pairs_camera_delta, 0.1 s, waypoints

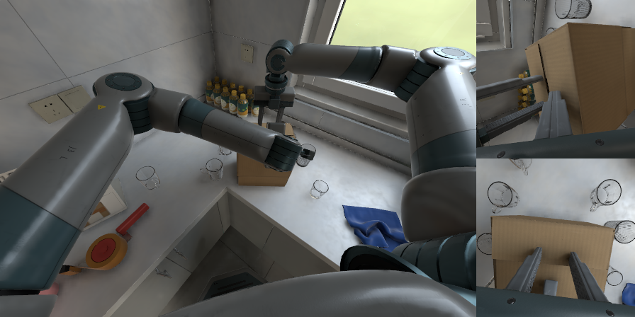R 116 -115 670, 0 63 77, 100 5 -4, 52. L 111 -68 633, 5 -21 98, -4 98 22, 0. Base. Head -14 50. Camera 703, 0 -64 -77

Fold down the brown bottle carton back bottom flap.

R: position x=+1 y=+6 z=+5 rotation rx=-0.4 ry=-0.1 rz=+0.3 | L: position x=+1 y=+2 z=+4 rotation rx=-1.1 ry=+0.6 rz=-0.2 | base forward=+0 left=+0 turn_left=+0.0 | head pan=+0.2 tilt=+0.0
